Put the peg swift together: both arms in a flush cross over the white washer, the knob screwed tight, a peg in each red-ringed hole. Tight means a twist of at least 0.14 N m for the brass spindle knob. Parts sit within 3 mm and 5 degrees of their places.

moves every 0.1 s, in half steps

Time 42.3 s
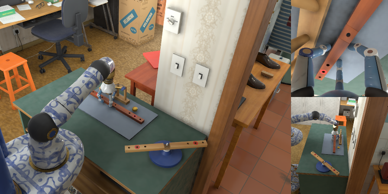C538 R469774580500600500440500420052t500466646i529517647m470517647e467672509

R500504500
hold
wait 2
Rt500505500i495497500m505497500
Rt500511500i490494500m510495500
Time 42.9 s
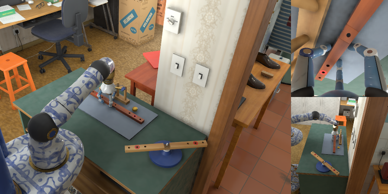C538 R469774580500600500440500420047t500468646i527516647m472516647e467672509

Rt500512500i489494500m510494500
Rt500501499i498499499m502499499
Rt500508496i490493494m509493495
Rt500517492i482487488m518487489
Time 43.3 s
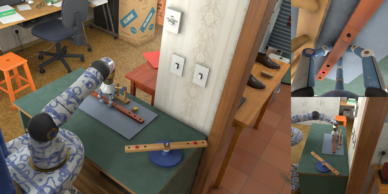C538 R469774580500600500440500420037t500471647i521514646m478514646e467672509

Rt500522490i478484486m522485486
Rt500522490i485486490m516486490
Rt500527488i490485493m511485493
Rt500526488i494484494m505485495
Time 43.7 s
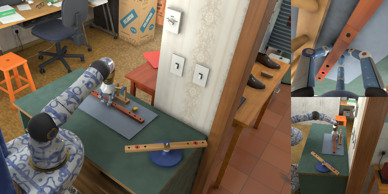C538 R469774580500600500440500420023t500472646i509512641m490512641e467672509

Rt500525489i495483494m504484495
hold
Ri496482494m503483495
R500496500500500497500
R499492499502500493500t500524490i487486490m512487491
R499482499503500486500
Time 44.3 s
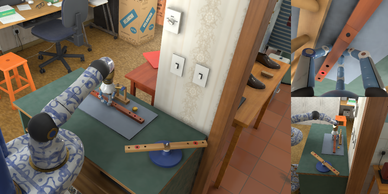C538 R469773580502600500440501420022t500471646i509511642m491511642e466671509

R499468499503500477500
R502452493502500473500
R509436483501500477500t500525489i491486491m508486492
R528430465500506486500
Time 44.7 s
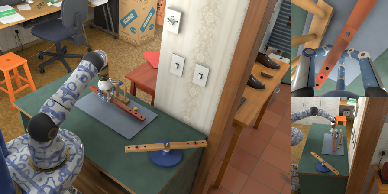C538 R470764579518598502441513420021t500472646i506512641m493512641e460660508

R549434445500514494500
R563448429499520499500
R567460422499522499500t500524489i492485491m507485493
R570470420497522500500
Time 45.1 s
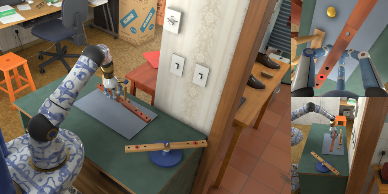C538 R482753566521598501432515428021t500472646i506512641m493512641e463647497

R571474418497524500500
R573478420499524501500
R571482418500522500500
R574484415499522499500i492484492m506484493
